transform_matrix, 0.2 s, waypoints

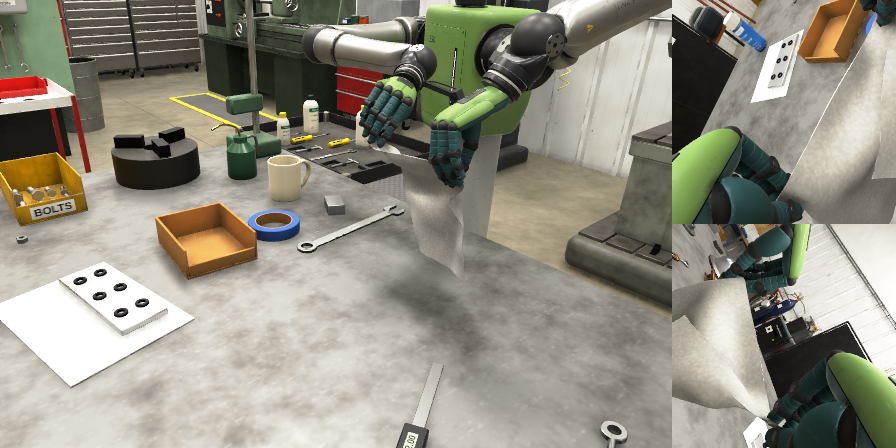R 416 319 1126, 60 20 -77, 32 83 46, 0, tips 15 38 126, 21 52 126, 3 49 127, -12 47 122, -27 49 109. L 382 523 1122, 4 16 -99, -96 27 0, 0, tips 16 -40 126, 22 -54 127, 4 -52 126, -13 -47 121, -28 -49 110. Camera 799 1168 1398, -30 -85 -43, -94 33 1
right matrix: -0.732 0.320 0.602 0.416 0.523 0.829 0.195 0.319 -0.437 0.458 -0.774 1.126; gripper: 0.000; thumb: 0.015 0.038 0.126; index: 0.021 0.052 0.126; middle: 0.003 0.049 0.127; ring: -0.012 0.047 0.122; little: -0.027 0.049 0.109
left matrix: -0.264 -0.964 0.044 0.382 -0.950 0.267 0.163 0.523 -0.169 0.001 -0.986 1.122; gripper: 0.000; thumb: 0.016 -0.040 0.126; index: 0.022 -0.054 0.127; middle: 0.004 -0.052 0.126; ring: -0.013 -0.047 0.121; little: -0.028 -0.049 0.110

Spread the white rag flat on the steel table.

right matrix: -0.744 0.192 0.640 0.417 0.457 0.845 0.278 0.318 -0.487 0.499 -0.716 1.126; thumb: 0.016 0.055 0.120; index: 0.020 0.044 0.123; middle: 0.004 0.044 0.125; ring: -0.012 0.048 0.122; little: -0.027 0.050 0.109
left matrix: -0.264 -0.964 0.044 0.382 -0.950 0.267 0.162 0.523 -0.168 0.001 -0.986 1.122; thumb: 0.016 -0.057 0.120; index: 0.020 -0.043 0.123; middle: 0.005 -0.047 0.123; little: -0.028 -0.049 0.109
